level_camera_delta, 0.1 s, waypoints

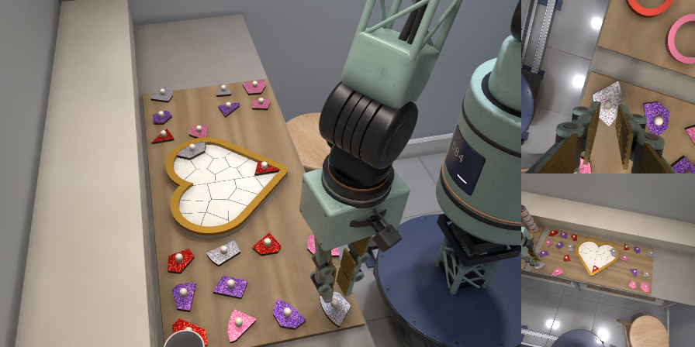R 116 710 476, -1 100 2, -93 -1 -37, 24. Base. Camera 783, -1 70 72, 100 1 0

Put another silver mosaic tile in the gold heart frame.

R504523495498500498500 B499500500
